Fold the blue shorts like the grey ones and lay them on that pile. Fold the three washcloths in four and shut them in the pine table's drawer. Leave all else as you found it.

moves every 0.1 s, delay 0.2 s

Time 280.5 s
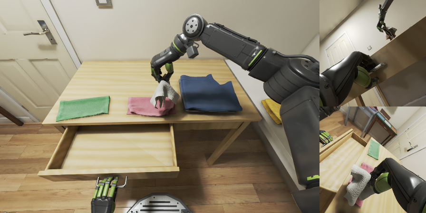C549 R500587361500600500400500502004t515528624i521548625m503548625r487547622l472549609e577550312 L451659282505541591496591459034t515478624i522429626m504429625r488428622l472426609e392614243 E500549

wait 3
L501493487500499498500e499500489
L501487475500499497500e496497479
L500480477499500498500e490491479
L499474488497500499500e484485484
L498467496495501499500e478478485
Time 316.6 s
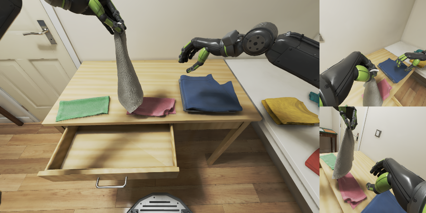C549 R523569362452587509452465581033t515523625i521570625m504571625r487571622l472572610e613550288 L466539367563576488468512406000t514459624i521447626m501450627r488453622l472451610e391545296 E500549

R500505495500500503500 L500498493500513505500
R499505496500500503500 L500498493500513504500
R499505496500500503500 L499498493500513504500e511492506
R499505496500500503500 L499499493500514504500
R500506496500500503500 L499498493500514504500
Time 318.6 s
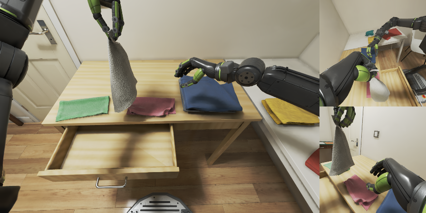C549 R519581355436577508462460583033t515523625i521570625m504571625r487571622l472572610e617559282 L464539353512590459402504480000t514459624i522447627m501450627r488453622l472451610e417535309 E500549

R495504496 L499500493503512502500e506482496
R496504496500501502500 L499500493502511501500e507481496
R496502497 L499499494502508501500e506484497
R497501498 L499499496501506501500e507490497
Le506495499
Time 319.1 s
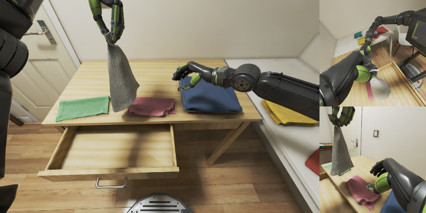C549 R516584354433574508465460585033t515523625i521570625m504571625r487571622l472572610e617561282 L463539350499592462400501505000t514459624i522447627m501450627r488453622l472451610e421526308 E500549

hold
hold
hold
L500500498501500500500
hold
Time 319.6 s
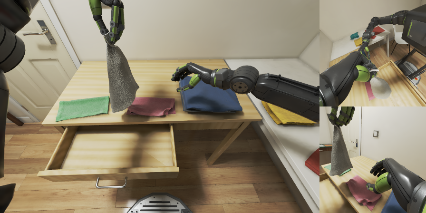C549 R516584354433574508466459585033t515523625i521570625m504571625r487571622l472572610e616561283 L463539349497593463400500509000t514459624i522447627m501450627r488453622l472451610e422524307 E500549

L499499498
hold
hold
hold
hold
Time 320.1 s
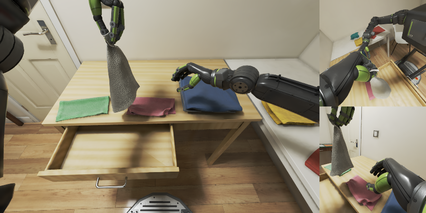C549 R516584354433574508466459585033t515523625i521570625m504571625r487571622l472572610e616561283 L463539349497593463400500509000t514459624i522447627m501450627r488453622l472451610e422524307 E500549

hold
hold
hold
hold
hold
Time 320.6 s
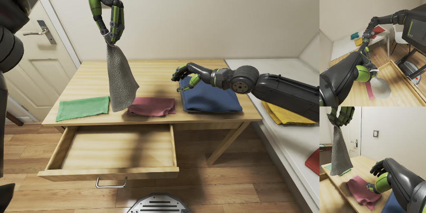C549 R516584354433574508466459585033t515523625i521570625m504571625r487571622l472572610e616561283 L463539349497593463400500509000t514459624i522447627m501450627r488453622l472451610e422524307 E500549

hold
hold
hold
hold
hold
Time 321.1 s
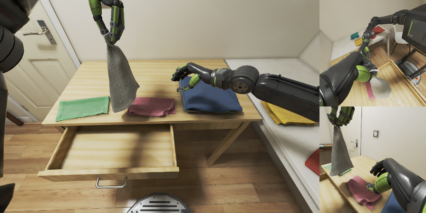C549 R516584354433574508466459585033t515523625i521570625m504571625r487571622l472572610e616561283 L463539349497593463400500509000t514459624i522447627m501450627r488453622l472451610e422524307 E500549

R497499505497498501500t500502500i500498500m500498500r500498500l500498500
R494499512494496501500t500505499i500499500m500499500
R490498518491494501500t500502500i500498500m500498500
R486497520489492502500t500505499
R483498519488491502500t500499500e472508527
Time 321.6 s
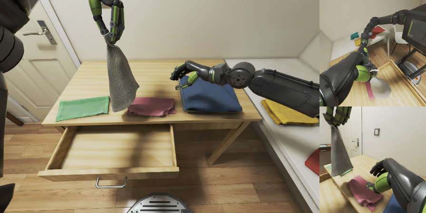C549 R514585357432573501462465586028t515526624i521569625m504569625r487569622l472571610e614561286 L463539349497593463400500509000t514459624i522447627m501450627r488453622l472451610e421524307 E500549

R482498516488491502500e470505527
R481497513489491502500
R481499511488491502500
R480499509488492502500
R479500507489492502500
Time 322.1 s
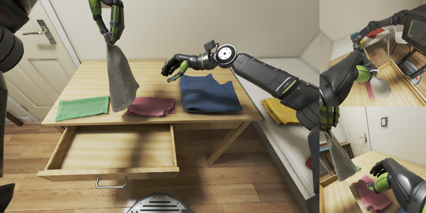C549 R505583365432568472448482584027t515526624i521568625m504568625r487569622l472571610e600564299 L463539349497593463400500509000t514459624i522447627m501450627r488453622l472451610e422524307 E500549

R478500504490492502500
R478501501491492502500
R476501498493493501500
R475502496495494501500
R476503494497495501500
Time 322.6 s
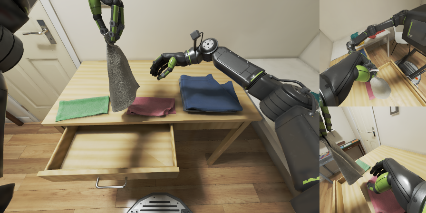C549 R493583367435557449436496577028t515526624i521568625m504568625r487569622l472571610e582566309 L463539349497593463400500509000t514459624i522447627m501450627r488453622l472451610e422524307 E500549

R478505493497496501500
R483503493498497501500e483499505
R488502494498498500500
R494500496
R498500498500500500500
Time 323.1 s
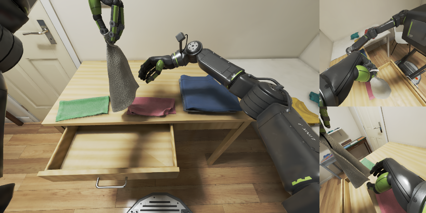C549 R482586364440553440430500571028t515526624i521568625m504568625r487569622l472571610e569567312 L463539349497593463400500509000t514459624i522447627m501450627r488453622l472451610e422524307 E500549

hold
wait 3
R501499498
R502499498
hold
hold
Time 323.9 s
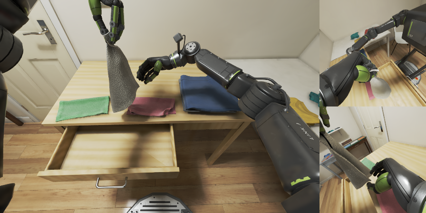C549 R481586364440553440430500571028t515526624i521568625m504568625r487569622l472571610e568567313 L463539349497593463400500509000t514459624i522447627m501450627r488453622l472451610e422524307 E500549

hold
R498500497
R496501495
R494503493
R493504492
R492504491
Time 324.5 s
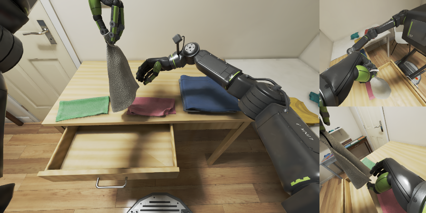C549 R480587363440553440429500571028t515526624i521568625m504568625r487569622l472571610e569567312 L463539349497593463400500509000t514459624i522447627m501450627r488453622l472451610e422524307 E500549

R492504491
R493504492
R494503493500499500500
R495502494
R496501495
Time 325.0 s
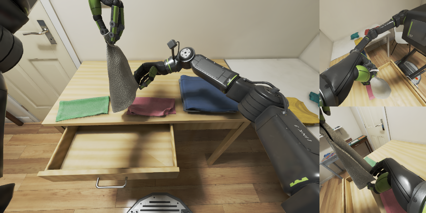C549 R476590359440553440429500571028t515526624i521568625m504568625r487569622l472571610e569569312 L463539349497593463400500509000t514459624i522447627m501450627r488453622l472451610e422524307 E500549

hold
hold
hold
hold
hold
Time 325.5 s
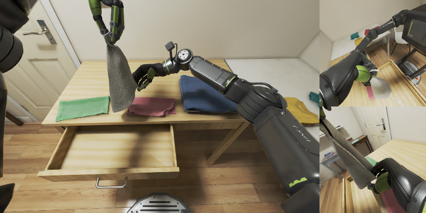C549 R474591358440553439429500570028t515526624i521568625m504568625r487569622l472571610e569570312 L463539349497593463400500509000t514459624i522447627m501450627r488453622l472451610e422524307 E500549

Rt500504500i500496500m500495500r500494500l500495500
hold
Rt500504500i500496500m500495500r500494500l500494500
Rt500504500i500496500m500495500r500494500l500494500
Ri500496500m500495500r500494500l500494500
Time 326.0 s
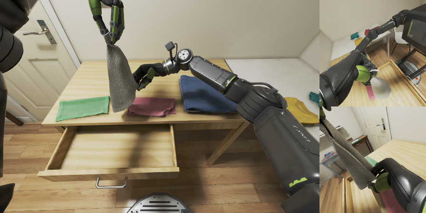C549 R474591358440553439429500570020t515529624i521565625m504564625r487563622l472566610e569570312 L463539349497593463400500509000t514459624i522447627m501450627r488453622l472451610e422524307 E500549

Rt500504500i500496500m500495500r500494500l500494500
Rt500504500i500495500m500495500r500494499l500494500
Rt500504500i500495500m500495500r500494499l501494499
Rt500504500i500495500m500495500r500494500l501493499
Rt500504500i500495500m500495500r500495500l500494500
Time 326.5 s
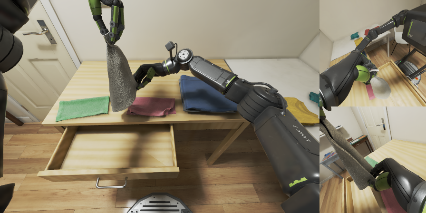C549 R474591358440553439429500570006t515535624i521557625m504555626r487553621l472555609e569570312 L463539349497593463400500509000t514459624i522447627m501450627r488453622l472451610e422524307 E500549

Rt500504500i500495500m500495500r500495500
Rt500506500i500494500m500494500r500497500
Rt500507500i500493499m500494499
Rt501509498m500496498
Rt502525491i498486495m501491495
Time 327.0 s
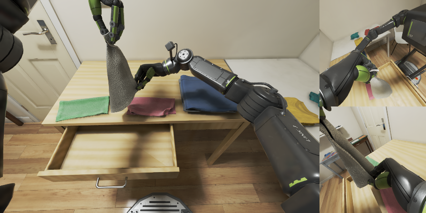C549 R474591358440553439429500570002t515535626i521553626m504551627r487547622l472550609e569570312 L463539349497593463400500509000t514459624i522447627m501450627r488453622l472451610e422524307 E500549

Rt504538482i497480491m501487493
Rt505543478i498478489m501486492
hold
hold
hold
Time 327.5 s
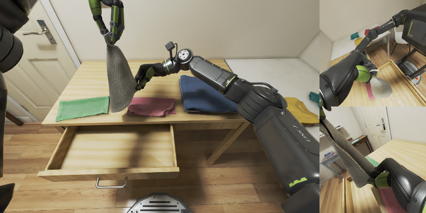C549 R474591358440553439429500570000t516537626i521552626m504551627r487547622l472550609e569570312 L463539349497593463400500509000t514459624i522447627m501450627r488453622l472451610e422524307 E500549

hold
hold
hold
hold
hold
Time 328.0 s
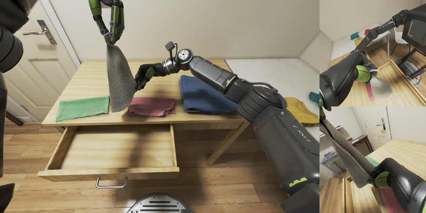C549 R474591358440553439429500570000t516537626i521552626m504551627r487547622l472550609e569570312 L463539349497593463400500509000t514459624i522447627m501450627r488453622l472451610e422524307 E500549

hold
hold
R506492499502502499500 L500498499499497500500
R512484499503503497500 L499498500498493500500
R517476499504505495500 L498497501497488500500
R520472499505506494500 L497497502497486499500
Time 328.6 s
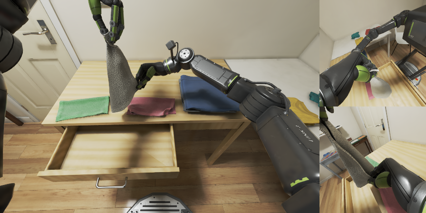C549 R476589358440554442430500572000t516537626i521552626m504551627r487547622l472550609e570569312 L463539349498592462400500506000t514459624i522447627m501450627r488453622l472451610e422524307 E500549

R521471500505506494500e523474495 L496498502497485499500
R520473500505506494500e520472495 L496499503496484500500
R518476501505506494500 L496499504496484500500
R516478501506506494500 L496499504497485499500
R514480501506506495500 L496499504499485496500e481502492
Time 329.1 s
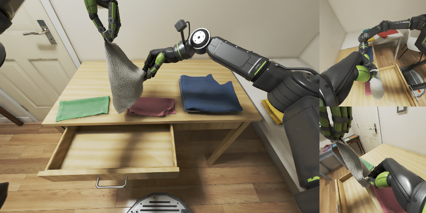C549 R486575359441566454439500579000t515537626i521552626m504551627r487547622l472550609e582557310 L461538352510590457402500478000t514459624i522447626m501450627r488453622l472451610e414525305 E500549

R513482501506507495500 L496499504502486494500e477503489
R512484501506507496500 L495500503504487493500
R511484502506507496500 L495500504504487492500
R510485503506506496500 L495501505504486492500
R510486503507506496500 L495502505504486492500
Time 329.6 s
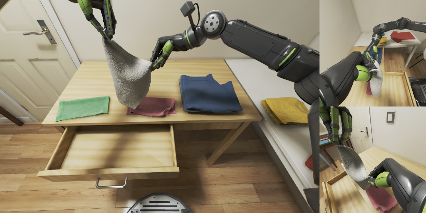C549 R494566362442576471451496587000t515538626i521552626m504551627r487547622l472550609e591544305 L459539355531588464413511452000t514459624i522447626m501450627r487453622l472451610e399528298 E500549

R509487503507507496500 L495503505505487492500
R509487503506507496500 L495503506505487492500
R509488504506507496500 L495504507505487492500
R508489505507507496500 L496505507504487492500
R507490506507507496500 L496505508504486492500e484509485
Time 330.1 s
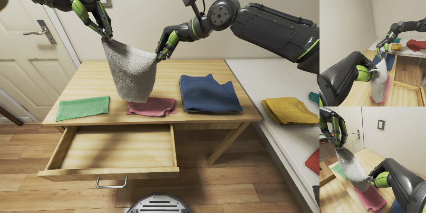C549 R498560365445583486460489591000t515538626i521552626m504551627r487547622l472549609e594538302 L457540359550585480429526435000t514458624i522447626m501450627r488453622l472451610e389534291 E500549

R507492506506507496500 L497505508504486493500e486506485
R507494506506507496500 L497506509505487493500
R507496507507507496500 L497506510505487492500
R507497509508507495500e498489497 L497507512503487492500
R506498510508507494500t505540479e495488499 L498508514502488493500
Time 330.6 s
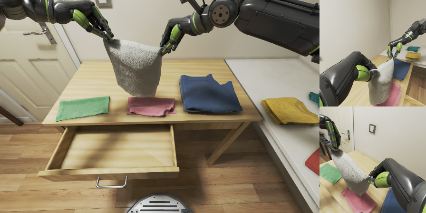C549 R502556370451587504472480594000t515538626i521552626m504550627r487547622l472549609e595531300 L456544366564577501452541423000t514458624i522447626m501450627r488453622l472451610e381539283 E500549

R505499512509506493500 L498510517502488494500
R504501515510506492500 L498514520501488494500
R504502519510507492500 L499516523501488494500t506465481
R504502521510507492500 L499517525501489494500
R504503520510506492500 L499517525501490495500
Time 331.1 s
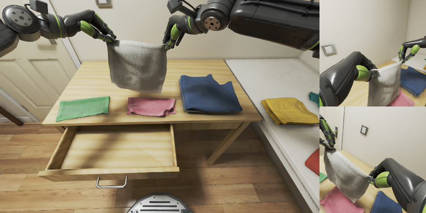C549 R505556378464590524480467592000t515539625i521553626m504550627r487547622l472549609e592526300 L454550376571568519476548416000t514457624i522447626m501450627r488453622l472451610e379543281 E500549

R504503518509505493500 L499515523501490495500
R503502514507504495500e489499505 L500511517501492496500
R502501509505503496500 L500508512500494498500
R502500504503502498500 L500503506500497499500
hold
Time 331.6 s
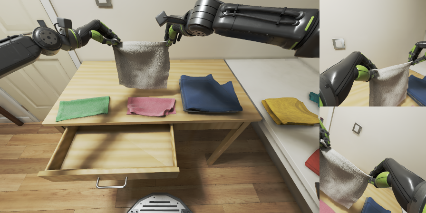C549 R507558389479589541484456588000t516539625i521553626m504549626r487547622l472549609e586526303 L454558389573561531495550414000t514457624i522447626m501450627r488453622l472451610e382546286 E500549

hold
L500498498
hold
hold
hold
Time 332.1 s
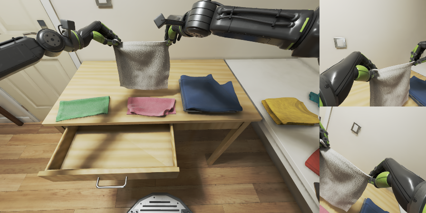C549 R507558390480588543484454587000t516539625i521553626m504549626r487547622l472549609e585526304 L454559390573560533497550414000t514457624i522447626m501450627r488453622l472451610e383546287 E500549

hold
hold
hold
hold
hold
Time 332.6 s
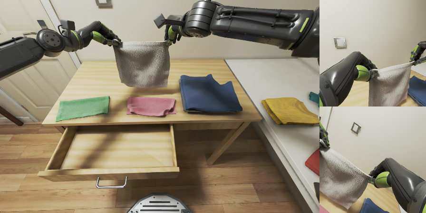C549 R507558390480588543484454587000t516539625i521553626m504549626r487547622l472549609e585526304 L454559390573560533497550414000t514457624i522447626m501450627r488453622l472451610e383546287 E500549

hold
hold
hold
hold
hold
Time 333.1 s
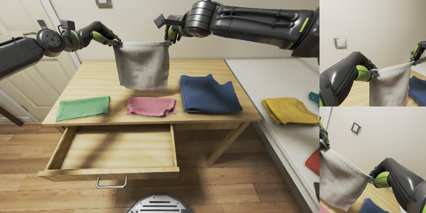C549 R507558390480588543484454587000t516539625i521553626m504549626r487547622l472549609e585526304 L454559390573560533497550414000t514457624i522447626m501450627r488453622l472451610e383546287 E500549

hold
hold
hold
hold
hold
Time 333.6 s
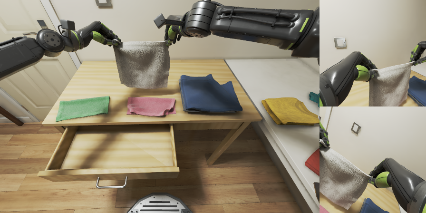C549 R507558390480588543484454587000t516539625i521553626m504549626r487547622l472549609e585526304 L454559390573560533497550414000t514457624i522447626m501450627r488453622l472451610e383546287 E500549

hold
hold
hold
hold
hold
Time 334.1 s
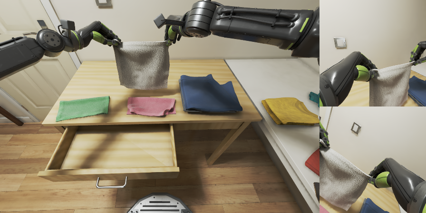C549 R507558390480588543484454587000t516539625i521553626m504549626r487547622l472549609e585526304 L454559390573560533497550414000t514457624i522447626m501450627r488453622l472451610e383546287 E500549

hold
hold
hold
hold
hold
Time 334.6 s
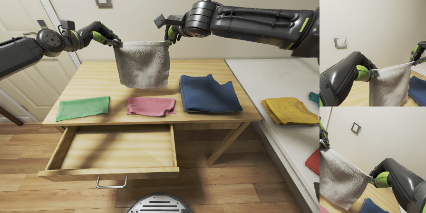C549 R507558390480588543484454587000t516539625i521553626m504549626r487547622l472549609e585526304 L454559390573560533497550414000t514457624i522447626m501450627r488453622l472451610e383546287 E500549

hold
hold
R501502499 L500503499501500501500
R500506500500499500500 L500510500
R499510502500498500500 L499516501502500502500
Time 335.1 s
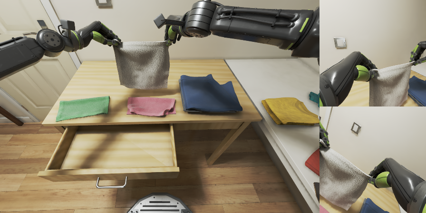C549 R507559390480588543484454587000t516539625i521553626m504549626r487547622l472549609e585526304 L454560390573560533497551414000t514457624i522447626m501450627r488453622l472451610e383547287 E500549

R498513503501497500500 L499519503503500502500
R499514504501497501500 L500520504503500502500
R499514505501498501500 L500520505502500502500e505517506
R500514506501498501500 L500518506502501502500e506516506
R500514507501497500500 L500517507503500502500e507520506
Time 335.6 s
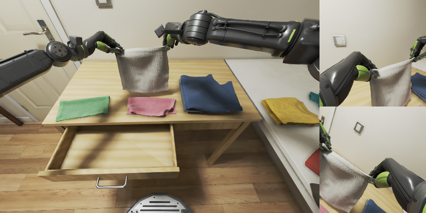C549 R506566392478588543481453586000t516539625i521553626m504549626r487547622l472549609e584531306 L453570393571561535495554416000t514457624i522447626m501450627r488453622l472451610e384555288 E500549

R501515508501498500500 L501517508504499503500e508521506
R502515509503500500500 L501517509504498503500e508519505
R502516511503500501500 L502516511504498503500e510517507
R501515513504500501500 L501514513505497503500
R501515514504501500500 L501513514505497503500
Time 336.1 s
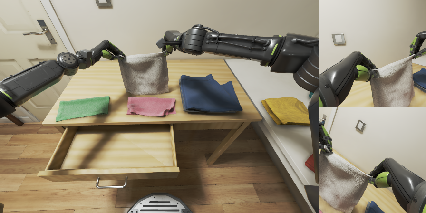C549 R505574398477586545479450584000t516539625i521553626m504549626r487547622l472549609e582538308 L453580398567562540493559420000t514457624i522447626m501450627r488453622l472451610e387565291 E500549

R502515514504501500500 L501514513505497504500
R502515514504500500500e492516505 L501514513505497504500
R501515513504500500500e491517505 L501514513505497504500
R501515513505501501500e490518505 L501515513505497504500
R502515513505501501500e491520504 L501515513505497504500
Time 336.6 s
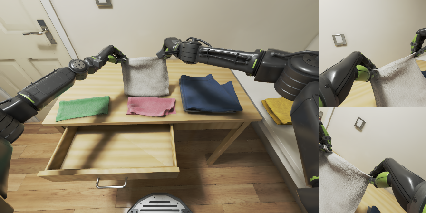C549 R505583406477583551479444580000t516539625i521553626m504549626r487547622l472549609e578547311 L453589407561562549493566425000t514457624i522447626m501450627r488453622l472451610e395575295 E500549

R502515513504501500500 L501514513505496503500
R502515513504501500500 L501514512505496503500
R501514513504500501500 L501514512505497504500
R502515514504500501500 L501515513505497504500
R502515514504501500500 L501514513505497504500
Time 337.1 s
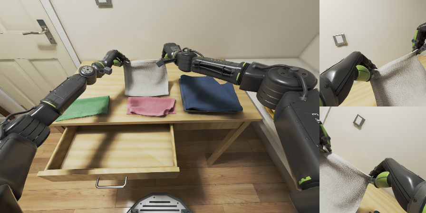C549 R505591413477579557480439576000t516539625i521553626m504549626r487547622l472549609e574555312 L453596414555561557493571430000t514457624i522447626m501450627r488453622l472451610e403584297 E500549

R502515513503501500500 L501514512504497504500
R501513511503501500500 L501513511504497504500
R502512510503501500500 L501512510503497504500
R502509508 L500509507502498503500
R502505505502500501500 L500504504502499502500
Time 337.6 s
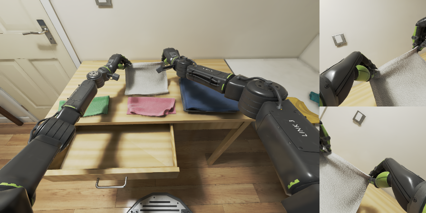C549 R505599421478575562481434573000t516539625i521553626m504549626r487547622l472549609e567565313 L453605422548560564492576435000t514457624i522447626m501450627r488453622l472451610e418592301 E500549

R502502502 L500502501
hold
hold
hold
hold
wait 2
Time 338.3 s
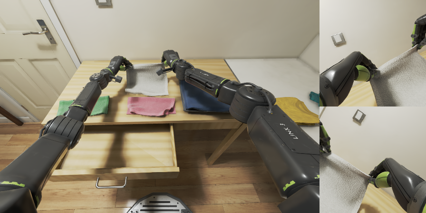C549 R505602423477574563481433572000t516539625i521553626m504549626r487547622l472549609e563570313 L453608424545560566491577437000t514457624i522447626m501450627r488453622l472451610e425592303 E500549

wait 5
R502491496499501500500 L499491495499499499500
R502485493498501500500 L499484492497499497500
R501479489497501501500 L499478488494500495500
R502476486496501501500e513472502 L499475485493500493500
R501475484495501501500 L499474484492500493500
R502476484495501501500 L500475483492500493500
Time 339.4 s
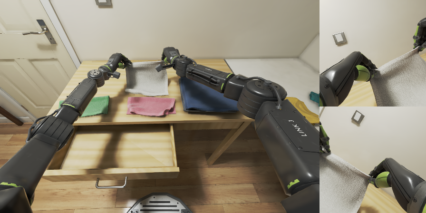C549 R505596420478576561483435574000t516539625i521553626m504549626r487547622l472549609e566565313 L453602421548561562495573432000t514457624i522447626m501450627r488453622l472451610e417590301 E500549

R501477483496500501500 L499476482492500492500
R501477483496500500500 L499478481491500492500
R501478483495501500500 L500479481491500492500
R501478482495501501500 L500479481491500493500
R501478482494501501500 L500479481489500493500
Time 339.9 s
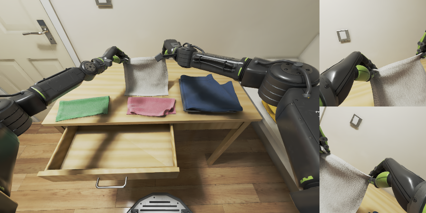C549 R505585412478580555484441579000t516539625i521553626m504549626r487547622l472549609e574552312 L453590412557562553505562422000t514456624i522447626m501449627r488453622l472451610e398570299 E500549

R501478482493502501500 L500478481488500492500
R501478481493502501500e504475495 L499479480488499492500
R500479480493502501500 L500480480487499493500
R500480479492502500500 L500480480487499493500
R501483478492502500500 L500483479487499493500
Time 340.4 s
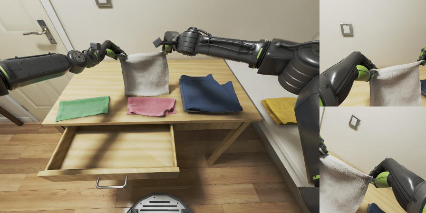C549 R505574402478586546488451586000t516539625i521553626m504549626r487547622l472549609e578540310 L453580402566563541514544411000t514456624i522447626m501449627r488453622l472451610e392545296 E500549

R501485478492503501500 L500487478487499493500
R501488478492503501500 L500490477488499494500
R500491478492503500500 L500493478489499496500
R500493479493503500500e500488496 L500494479490499497500
R501495483494503500500 L501496483492499497500e500488492
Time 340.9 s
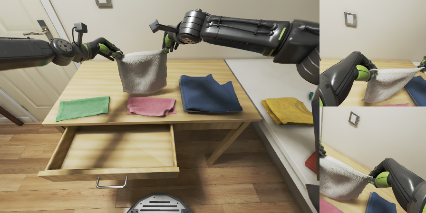C549 R505567390479592534493464593000t515539625i521553626m504549626r487547622l472549609e581531307 L453573390573562528520520404000t513456624i522447626m501449627r488453622l472451610e391527289 E500549

R502496488496502500500 L501498488494500498500e499495495
R501498493 L501499493e500497498
L501498497499500500500e500499500
Le500501501
hold
